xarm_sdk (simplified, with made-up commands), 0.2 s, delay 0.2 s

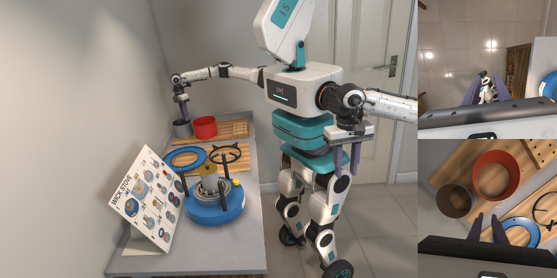R 417 -636 174, -1 2 -100, -20 98 2, 25. L 220 420 257, 0 0 -100, 92 -39 0, 37. Base. Camera 836 951 829, -29 -84 -45, -90 40 -18
right.set_servo_cartesian([416.7, -635.8, 174.3, 178.8, -0.2, -168.7])
right.set_gripper_position(164)
left.set_servo_cartesian([220.3, 420.3, 256.9, 179.8, 0.0, 67.3])
left.set_gripper_position(244)
base.move(0.0, 0.0, 0.0)

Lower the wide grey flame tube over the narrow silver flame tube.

right.set_servo_cartesian([404.7, -697.3, 144.9, 180.1, -0.1, -163.3])
left.set_servo_cartesian([220.5, 420.3, 257.0, 179.9, 0.0, 67.3])
base.move(0.0, -0.1, 0.0)
